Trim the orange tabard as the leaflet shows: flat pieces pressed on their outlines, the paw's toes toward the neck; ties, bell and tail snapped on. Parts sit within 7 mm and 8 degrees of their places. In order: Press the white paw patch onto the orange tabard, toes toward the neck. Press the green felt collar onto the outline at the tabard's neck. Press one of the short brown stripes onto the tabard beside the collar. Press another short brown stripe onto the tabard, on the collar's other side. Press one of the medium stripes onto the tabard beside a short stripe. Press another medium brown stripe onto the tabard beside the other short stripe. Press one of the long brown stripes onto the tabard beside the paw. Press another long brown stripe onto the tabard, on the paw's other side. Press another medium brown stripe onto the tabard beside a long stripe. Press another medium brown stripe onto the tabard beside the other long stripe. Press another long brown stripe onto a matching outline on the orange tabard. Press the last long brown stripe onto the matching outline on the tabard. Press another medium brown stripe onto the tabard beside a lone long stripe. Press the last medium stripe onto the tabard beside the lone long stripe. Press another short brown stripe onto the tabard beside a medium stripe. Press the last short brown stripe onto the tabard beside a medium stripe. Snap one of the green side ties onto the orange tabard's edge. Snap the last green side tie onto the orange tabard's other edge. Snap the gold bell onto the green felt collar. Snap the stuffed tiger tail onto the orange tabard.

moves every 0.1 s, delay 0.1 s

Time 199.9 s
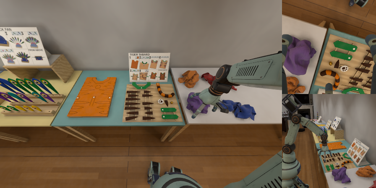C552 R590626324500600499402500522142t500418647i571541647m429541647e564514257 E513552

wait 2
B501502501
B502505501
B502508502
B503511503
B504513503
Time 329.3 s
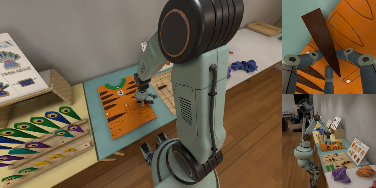C555 R501657341501600500424501435030t500479646i521512646m479512646e524520300 E472555

R483508489500469500500
R488507492500477500500
R492505494500485501500
R496502498500493501500
R499501499
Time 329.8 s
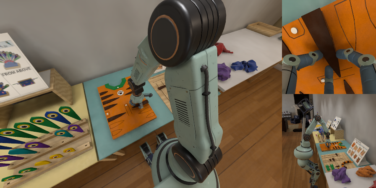C555 R494660337500600500459500409030t500479646i521512646m479512646e520522301 E472555

R500500500500500500500
hold
hold
R500506500500501500500
R500512500500502500500
R500512500
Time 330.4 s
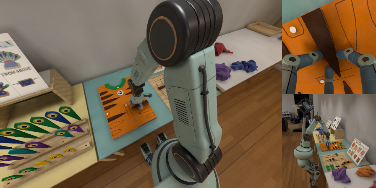C555 R494663336500600500458500409030t500479646i521512646m479512646e518523302 E472555

R500508500t500502499i497498499m502500499
Rt500501500i499499500m501500500
Rt500499500i501501500m499501500
Rt500497500i502501500m497501500
Ri502501500
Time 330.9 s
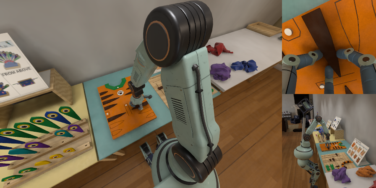C555 R494665336500600500458500409032t500478647i522513647m478513646e518524304 E472555

hold
Rt500498500i500500499m501500500
R500495500t500498500i499500500m501500500
R502490500i500500501
R511492499
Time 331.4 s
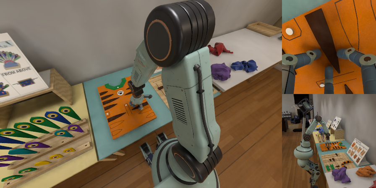C555 R494663336500600500458500409036t500474646i522513646m477513646e518524303 E472555

R520497498
R522501498
R518504499i500500499
R510508500
R503510500
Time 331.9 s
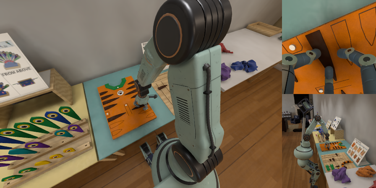C555 R503663336500600500458500409037t500474646i523513647m477513646e522522302 E472555

hold
R500505499
Rt500499501m499500501
Rt500501500i497498499m502499500
R500503499t500502500i496498499m503498500
R501496500
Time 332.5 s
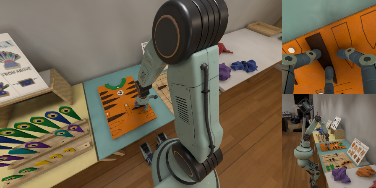C555 R503664336500600501458501409035t500474646i522512646m477513646e522522303 E472555

R504487501
R518481509500504500500t500499500i501500500m499500500
R533481517500509500500t500495501i505503501m496502501
R543488522500514500500t500493501i507504501m494504501
R546496523500518500500m495503501
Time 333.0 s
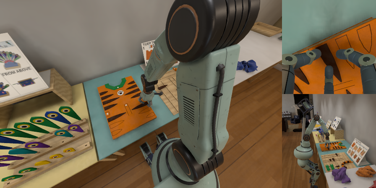C555 R516656342499600500447500415039t500472647i523513646m477513646e530518300 E472555

R547499523500519499500
R548500524500520499500m498501500
R548500524500520499500
R548500524500520499500
R547500524500520499500
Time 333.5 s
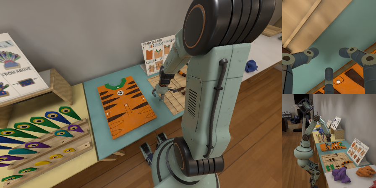C555 R539656354499600500422499437046t500469647i526515646m473515647e537520305 E472555

R547500524500520499500
R548500524500520499500
R548500524500520499500
R546500523500520499500
R546501523501520499500
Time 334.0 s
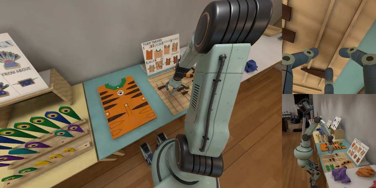C555 R567656368500600499403499474046t500469647i526515646m473516647e550526315 E472555

R545504523501519499500
R542508522500518500500
R532511516500514500500
R522511510501509499500
R510506505501504499500
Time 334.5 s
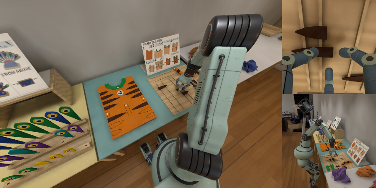C555 R587660378500600500400500503046t500469647i526515646m473516647e560534323 E472555

hold
hold
R498509500
R498518499
R499519499
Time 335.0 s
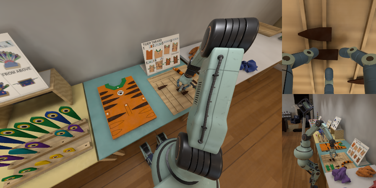C555 R587664378500600500400500504046t500469647i526515646m473516647e561537325 E472555

R500514500
R500510500
R500506500
R500503500
hold
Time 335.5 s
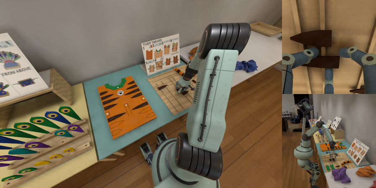C555 R587669378500600500400500504046t500469647i526515646m473516647e562539327 E472555

hold
Rt500506500i496498500m504497500
hold
Rt500506500i496498500m504497500
Rt500502499i499499499m502499499
Rt500503498i496498498m505497498
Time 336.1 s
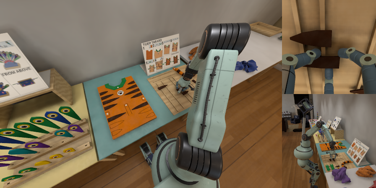C555 R587669378500600500400500504039t500474647i524514647m475514647e562539327 E472555

hold
hold
hold
R499490499
R496479498
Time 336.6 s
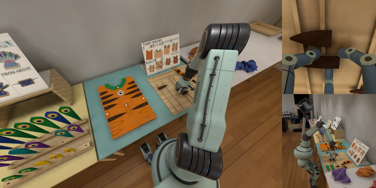C555 R587669378500600500400500504038t500474646i524513646m475514647e562539327 E472555

R485472491
R472472483
R461479477
R455490473
R453498472
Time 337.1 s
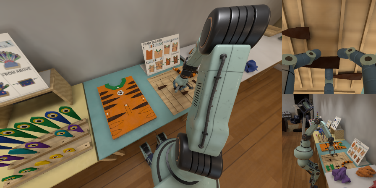C555 R571656368500600501400500504038t500474646i524513646m475514647e552526315 E472555

R452500472
R453500473499501501500i496500499
R452500472
R451500473
R451500475
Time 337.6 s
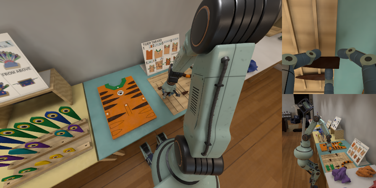C555 R548656355500600500400500505038t500474646i523514646m475514647e542521308 E472555

R451500476
R450500477
R449500477
R449500477
R450500476
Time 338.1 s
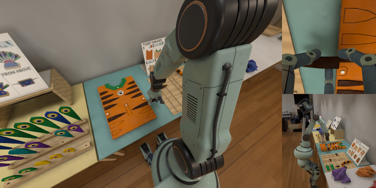C555 R518656340501600501400501505038t500474646i523514646m475514647e531517299 E472555

R450501475
R451501473
R453500471
R453500469
R454500468
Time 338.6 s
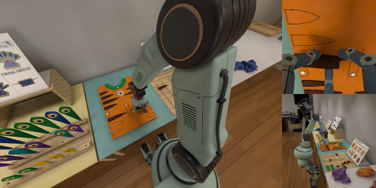C555 R492656325501600501400501505038t500474646i523514646m475514647e521517293 E472555

R455500467
R455500467
R455501467
R454501467
R455504469499501501500
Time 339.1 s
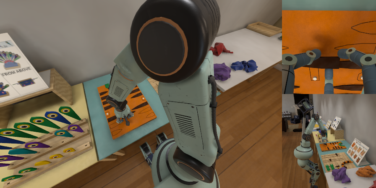C555 R471656309501600501400501504038t500474646i523514646m475514647e513519289 E472555

R456507472t500502500m506498498
R466510479
R477510487
R488507494
hold
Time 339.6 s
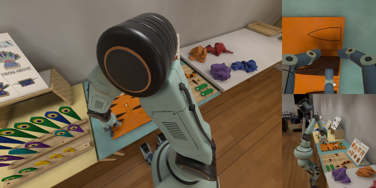C555 R453660297500600501400500505038t500474647i523514646m476514647e501524286 E472555

hold
R500500500
R500501500
R500505501500499500500
R500509501500498500500
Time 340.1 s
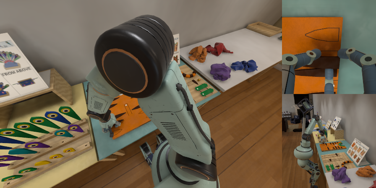C555 R453661297500600500400500505038t500474647i523514646m476514647e500525286 E472555

R500510501
R500508501i497499500m504498499
R500504500t500501500i499500500m501499500
Rt500499500i501500500m499501500
Rt500496500i503502500m497502500
